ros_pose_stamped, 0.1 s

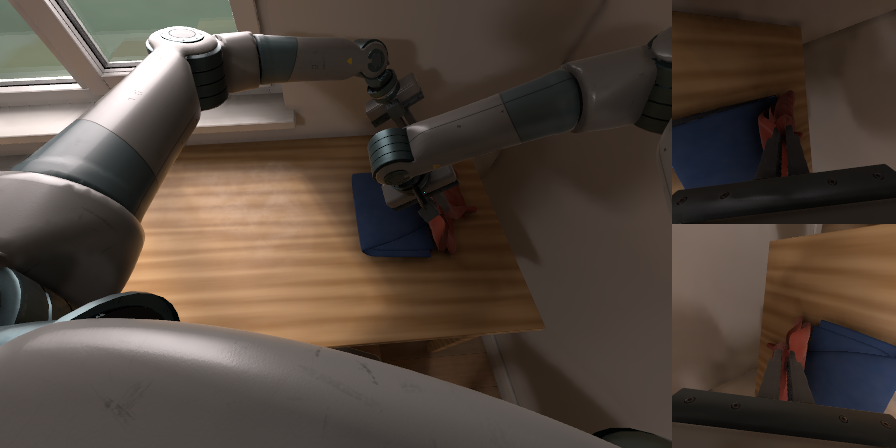R 528 -124 181, 31 -52 -80, -27 75 -60, 10. L 733 -50 180, 9 -60 -80, 27 -75 60, 8. Base. Camera 123 17 710, 49 13 -86, 25 -97 0
right_pose: {position: {x: 0.5281, y: -0.1240, z: 0.1806}, orientation: {x: -0.181, y: 0.930, z: -0.300, w: 0.109}}
right_gripper: {position: 0.0098}
left_pose: {position: {x: 0.7330, y: -0.0504, z: 0.1798}, orientation: {x: 0.937, y: 0.143, z: -0.001, w: 0.320}}
left_gripper: {position: 0.0080}
base: {forward: 0.0000, left: 0.0000, turn_left: 0.000}

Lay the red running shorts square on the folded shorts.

right_pose: {position: {x: 0.5224, y: -0.1102, z: 0.1750}, orientation: {x: -0.180, y: 0.929, z: -0.304, w: 0.113}}
right_gripper: {position: 0.0063}
left_pose: {position: {x: 0.7288, y: -0.0365, z: 0.1750}, orientation: {x: 0.935, y: 0.143, z: -0.001, w: 0.324}}
left_gripper: {position: 0.0054}
base: {forward: 0.0000, left: 0.0000, turn_left: -0.001}
